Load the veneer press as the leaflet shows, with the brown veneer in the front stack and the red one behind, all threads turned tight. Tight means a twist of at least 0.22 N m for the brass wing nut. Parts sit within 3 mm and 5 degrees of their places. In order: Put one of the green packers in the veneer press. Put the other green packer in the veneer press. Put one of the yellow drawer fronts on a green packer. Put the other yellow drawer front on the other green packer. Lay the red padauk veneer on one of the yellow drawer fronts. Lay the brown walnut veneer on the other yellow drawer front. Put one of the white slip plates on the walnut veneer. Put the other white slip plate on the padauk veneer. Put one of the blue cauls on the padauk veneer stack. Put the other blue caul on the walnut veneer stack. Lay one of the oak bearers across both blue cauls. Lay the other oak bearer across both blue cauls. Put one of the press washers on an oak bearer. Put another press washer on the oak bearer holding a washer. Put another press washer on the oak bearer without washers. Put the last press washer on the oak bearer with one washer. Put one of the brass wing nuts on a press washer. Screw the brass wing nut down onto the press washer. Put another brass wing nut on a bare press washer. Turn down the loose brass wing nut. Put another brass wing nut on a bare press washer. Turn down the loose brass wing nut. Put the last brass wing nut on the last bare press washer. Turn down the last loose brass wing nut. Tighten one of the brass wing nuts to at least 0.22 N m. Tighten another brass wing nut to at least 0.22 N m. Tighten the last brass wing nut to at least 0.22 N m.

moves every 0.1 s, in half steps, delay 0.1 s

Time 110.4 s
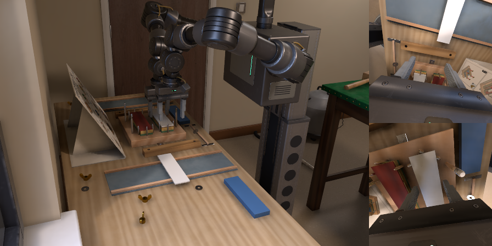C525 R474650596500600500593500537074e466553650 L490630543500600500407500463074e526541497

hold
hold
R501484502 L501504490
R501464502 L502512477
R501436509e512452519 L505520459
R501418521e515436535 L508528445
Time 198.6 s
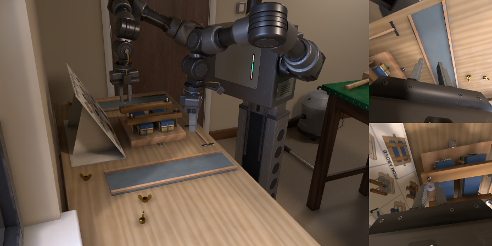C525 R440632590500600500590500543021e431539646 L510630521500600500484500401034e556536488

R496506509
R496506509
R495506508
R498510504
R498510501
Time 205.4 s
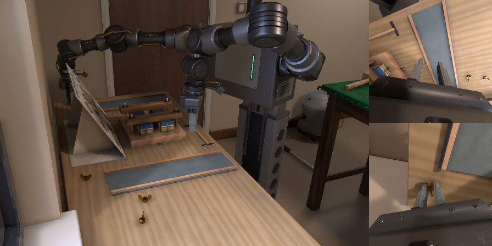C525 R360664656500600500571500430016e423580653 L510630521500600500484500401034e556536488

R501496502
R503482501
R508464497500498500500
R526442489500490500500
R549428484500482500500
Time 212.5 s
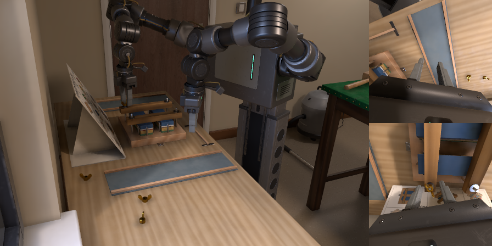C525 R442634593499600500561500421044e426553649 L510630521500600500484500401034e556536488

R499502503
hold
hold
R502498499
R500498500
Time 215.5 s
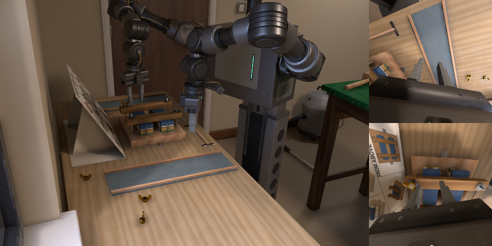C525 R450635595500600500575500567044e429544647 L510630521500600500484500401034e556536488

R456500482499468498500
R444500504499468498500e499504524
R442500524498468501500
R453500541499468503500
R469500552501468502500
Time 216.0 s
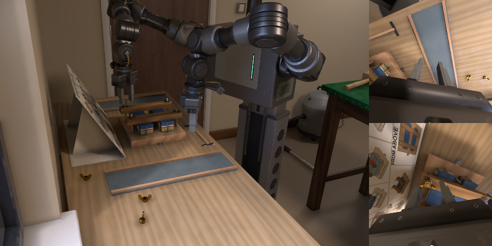C525 R437635596501600500549500587044e429546654 L510630521500600500484500401034e556536488

R496502550500468500500
R520500540500468500500
R540500522501468502500
R547500504501468502500
R545500482500468500500
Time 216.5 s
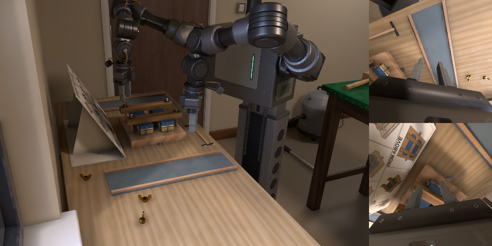C525 R440635604500600500525500597044e429547661 L510630521500600500484500401034e556536488

R536500466500468500500e499482456
R510500456500466500500e500482451
R484500456500466500500
R459500464499468498500
R441500477500468500500
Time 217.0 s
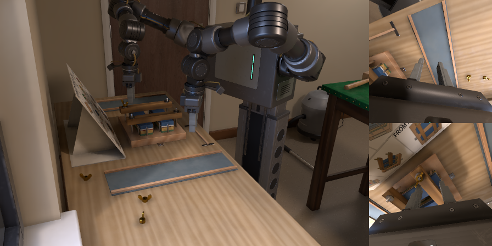C525 R443635596500600500494500600044e429545651 L510630521500600500484500401034e556536488

R437500497500468500500
R441500515500468500500
R461500531498468501500
R483500541498468501500
R511500545501468502500
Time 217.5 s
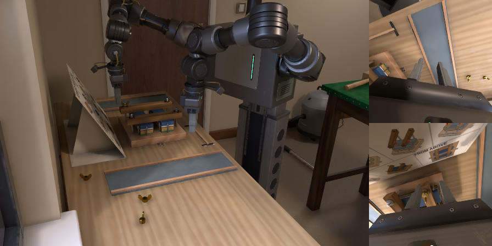C525 R430635598501600499465501594044e429547657 L510630521500600500484500401034e556536488

R530500538501468502500e506496532
R545500519500468500500e505492516
R549500500500468500500
R537500477500468500500
R521500459500468500500
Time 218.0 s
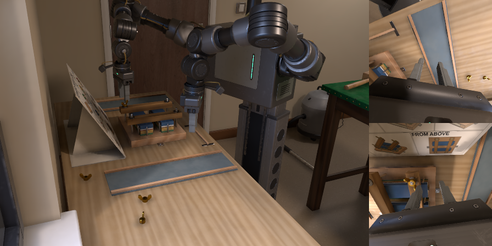C525 R439635603500600500440500580044e430546659 L510630521500600500484500401034e556536488

R497500446502468499500
R478500441499466498500
R458500451499466498500
R451500467498470501500e500496474
R464500484498482501500
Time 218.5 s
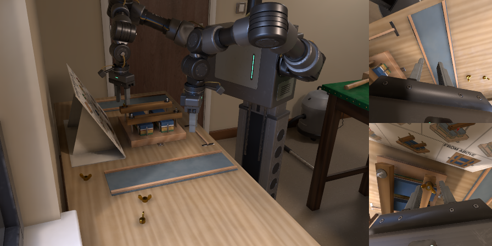C525 R434635591501600500419501558044e429545647 L510630521500600500484500401034e556536488

R485498495
hold
hold
R500490500 L504494491
R499478498 L507490477500498500500
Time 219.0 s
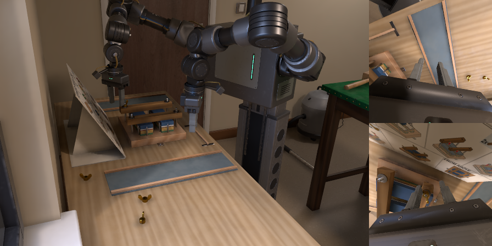C525 R431635589500600500416501554044e429544647 L510629521500600500484500401034e557536487

R502466492 L514492451500494500500
R505462485 L522496425500492500500
R504468483 L526498406500492500500
R504480483 L528498398500492500500
R501492490 L528498398500490500500e558502469
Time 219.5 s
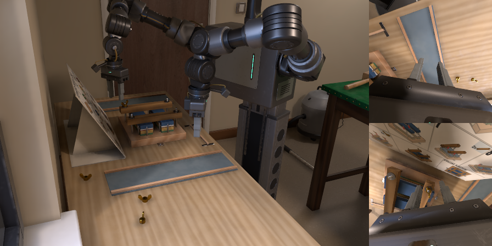C525 R431627587500600499416500554044e431540645 L515628504500600500490500401034e569537479

L528496400500490500500e554500474
L528496400498490501500e551504476
R501500502 L528496398498490501500e545508477
L530498397499490498500e536508482
L528498398499490498500e531506486
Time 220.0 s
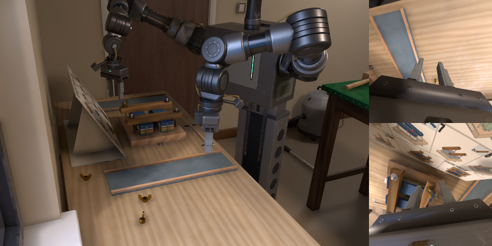C525 R432627586500600500416501554044e431540645 L522627477500600501499501400034e582538472

L527498399498492501500e528506488
L528496400498492501500
L528496408498492501500
L523498423497492499500
L516500443499494498500
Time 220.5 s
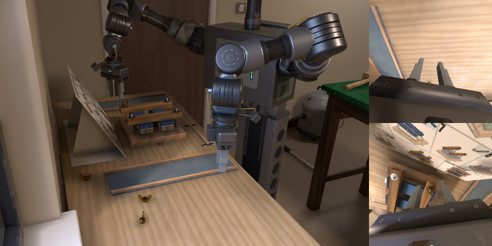C525 R432627586500600500416501554044e431540645 L529627452500600500506500400034e587540469

L508500464500496500500
L502498485
L501498494
hold
hold
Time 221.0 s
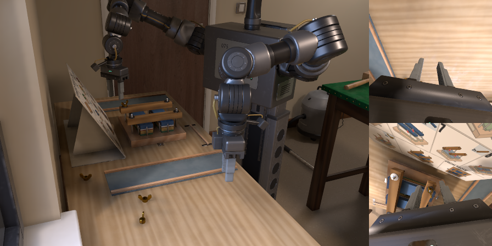C525 R432627586500600500416501554044e431540645 L531627445500600500509500400034e586541469

B500500499
B500500493
B500500482
B500500468
R499500506 L496498505 B500500456
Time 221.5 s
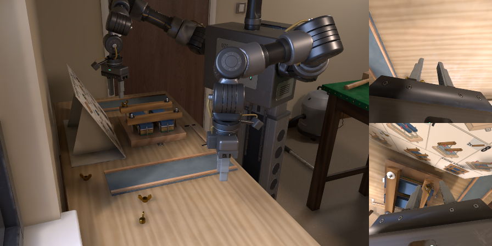C525 R431627592500600500419500558044e433540652 L523627447500600501504501400034e580541469

B500500445
B500500437
R499500503 L498500501 B500500430
B500500424
B500500422
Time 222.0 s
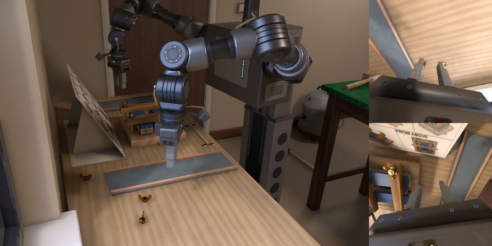C525 R430627628500600500435500576044e447540686 L485627465500600501480501402034e545541472

L499498503 B500500424
B500500426
B500500429
B500500438
B500500447
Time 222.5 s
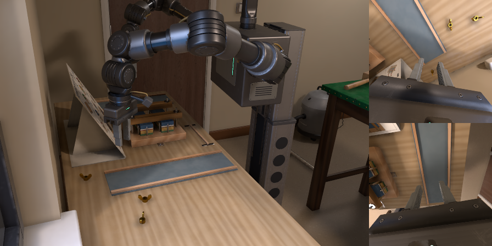C525 R440627666500600499457501590044e471540717 L449627494500600500455500411034e509541486

B500500458
L502500496 B500500470
R500500496 B500500483
R499498494 L503502493
hold
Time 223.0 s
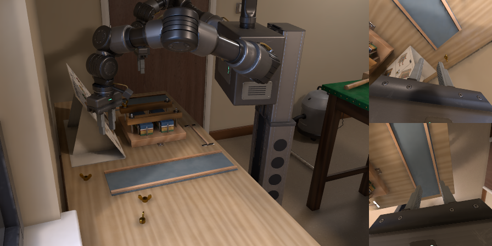C525 R446627679500600499466501594044e482540726 L439627507500600500446500416034e498541492

hold
hold
L501498502
L501498502
hold
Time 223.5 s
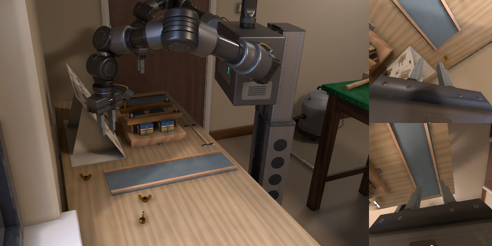C525 R446627679500600499466501594044e481540726 L439627506500600500446500416034e498541492

hold
L499502487500496500500
L497506469500490500500
L496510444500484500500
L490516424500476500500
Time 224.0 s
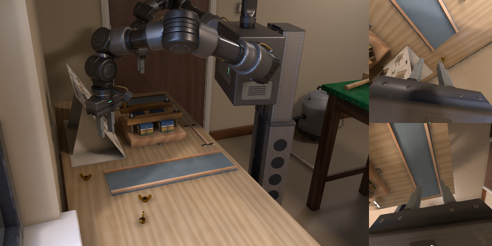C525 R446627679500600499466501594044e481540726 L438628498500600501454501411034e498543490

L480530418500468500500
L467546428500464500500
L453560470498466501500
L444568509497470499500
L445566529498474501500
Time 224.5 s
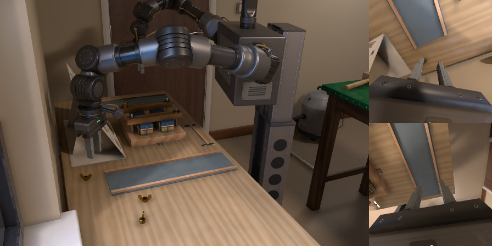C525 R446626679500600500466500594044e481540726 L429640488501600501480501402034e490556495

L454556528498478501500
L468542520498486501500
L480526513500492500500
L490512506
hold
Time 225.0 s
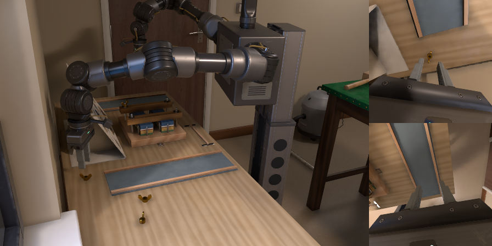C525 R446627679500600499466500594044e481540726 L421650492501600500492500400034e482567506

hold
hold
L500510500
L498522501
L498538501
L498546501
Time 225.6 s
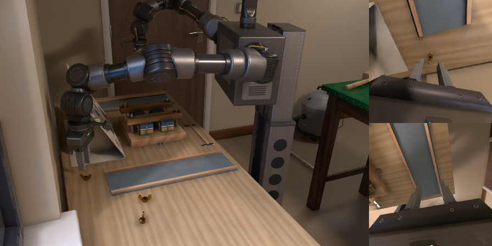C525 R446627679500600499466501594044e481540726 L421653493500600500491500400034e481570506

L500546500498502501500
L500536500
L502526499
L502518499
L500510500
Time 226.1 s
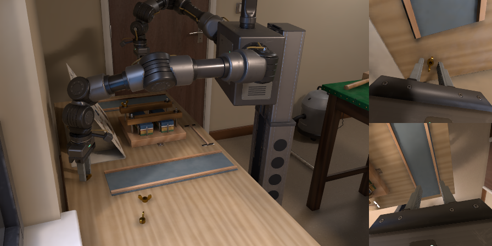C525 R446627679500600499466501594044e481540726 L421663493500600499491500400034e481576506

hold
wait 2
L500498500500500500466
hold
L500500500
hold
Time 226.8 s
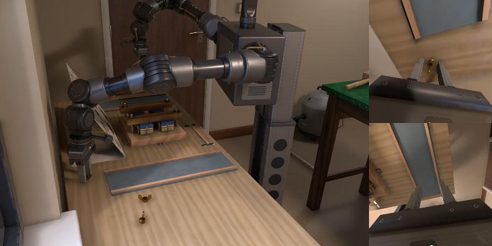C525 R446627679500600499466501594044e481540726 L421664493500600500491500400022e481576506

hold
hold
L503492501
L504476502
L516456507500510500500
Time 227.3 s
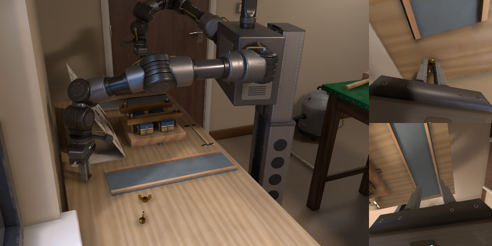C525 R446627679500600499466501594044e481540726 L421662493500600499491499400016e481574505

L541438517500526500500
L568438526502542499500
L589454534502554499500
L600470539502562499500
L603474542502566499500e566454436
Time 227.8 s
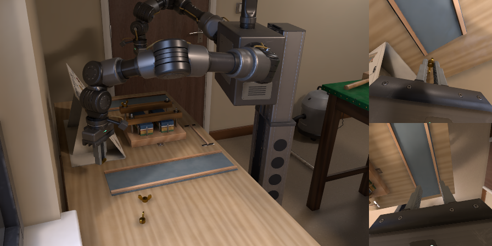C525 R446626679500600499466501594044e481540726 L439649500499600499453499412016e496558486

L603476542501566497500e558458453
L605474543501566497500e553464460
L601474546501566497500e545470470
L597472550501570497500e538470479
L571472565501574497500e513470502
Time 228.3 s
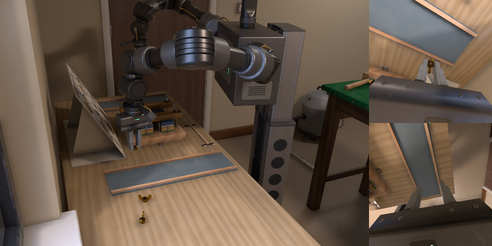C525 R446627679500600499466501594044e481540726 L465642512499600500411499455016e509549476

L529470585501574497500e479466534
L493470599499572498500e452466563
L471472605499570498500e442468581
L461474604499566498500e444472584
L460472602502564499500e449474588
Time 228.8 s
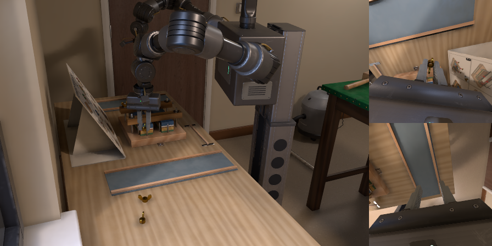C525 R446627679500600499466501594044e481540726 L464634536500600499402500518016e499540492

L461474600502562499500
L461474600501564502500
L463482596500562500500
L464492586500554500500
L473504563500540500500
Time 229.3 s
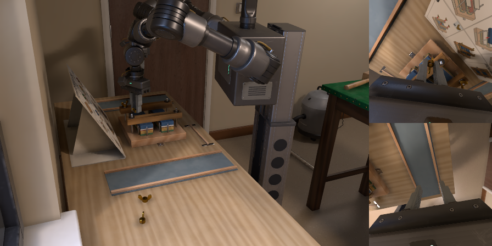C525 R446627679500600499466501594044e481540726 L454629561500600499426501567016e488536515

L485516537501524502500
L494518513501510502500
hold
L500502500
hold
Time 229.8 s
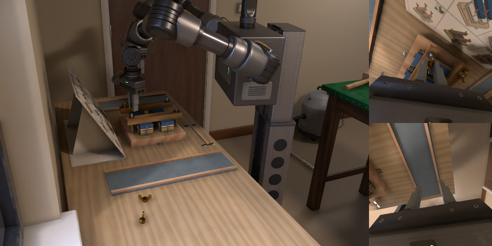C525 R446627679500600500466500594044e481540726 L452632566500600500434500575016e486538520

hold
hold
L501500497
hold
hold
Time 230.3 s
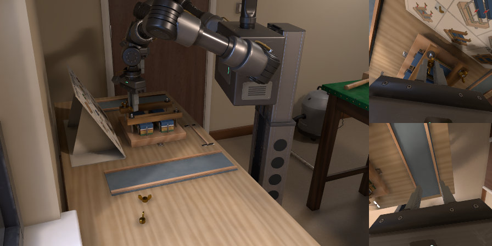C525 R446627679500600499466501594044e481540726 L452632566500600500434500575016e485538520

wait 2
L498502497e501496502
L494504494e500498500
L493506493e499502498
L493506493
L494508494
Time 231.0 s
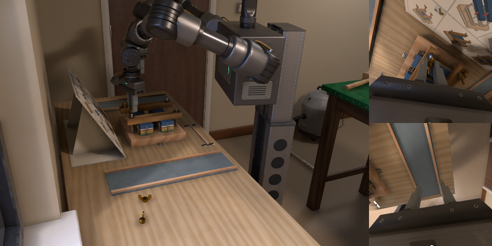C525 R446627679500600499466501594044e481540726 L451633565500600500434500575016e485538520

L496508498
L499510498
L500512500
L500512500
L500510500
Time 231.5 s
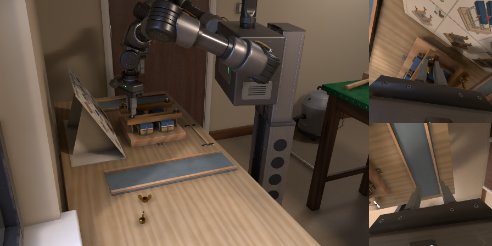C525 R446627679500600499466501594044e481540726 L450636565500600500434500575016e484540520

L500508500500514500500
L501506502500556500500
L501502502500594500500
L501502502500612500500e507478512
L501502502500616500500
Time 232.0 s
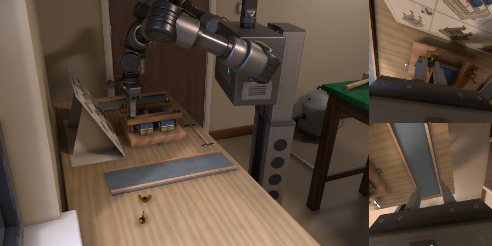C525 R446626679500600499466500594044e481540726 L450637565500600500474500597016e485538521

L501502502500616500500
L501502502500616500500e502494503
L501502502500616500500
L499502503500614500500e499504498
L499502503500614500500
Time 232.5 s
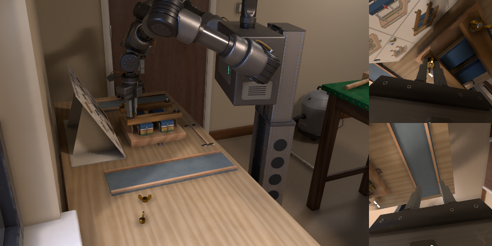C525 R446627679500600499466500594044e481540726 L450637564500600500571500570016e486536523

L500502504500602500500e498502501
L502502503500560500500
hold
hold
hold
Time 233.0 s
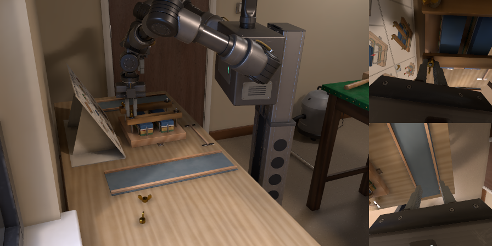C525 R446627679500600499466500594044e481540726 L450637564500600500598500520016e486536523

L501500502500500500500
hold
hold
hold
L500500500500500500500
hold
hold
hold
L500500500500500500528
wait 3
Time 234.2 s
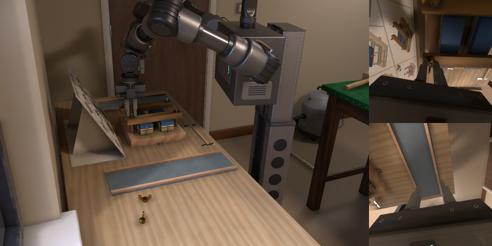C525 R446627679500600499466501594044e481540726 L450637564500600500598500519026e486536523

hold
hold
L501498502
L503490512
L506482525500498500500
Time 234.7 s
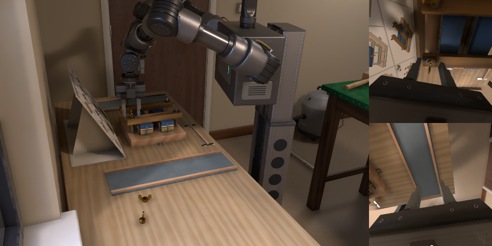C525 R446627679500600499466501594044e481540726 L450636565500600500598500519044e486535523

L516484537500496500500
L528492541500494500500
L540500527500494500500
L548502501500492500500
L545500474502492499500
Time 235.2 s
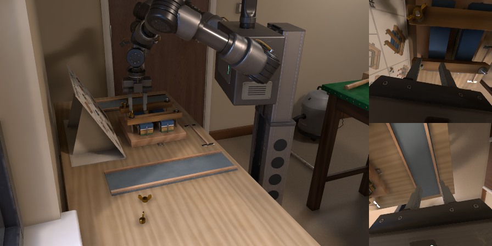C525 R446627679500600499466501594044e481540726 L458635572499600500597501524044e486533525

L533500451502492499500
L509500443500492500500
L487500445499492498500
L464500468499492498500
L449502494500492500500
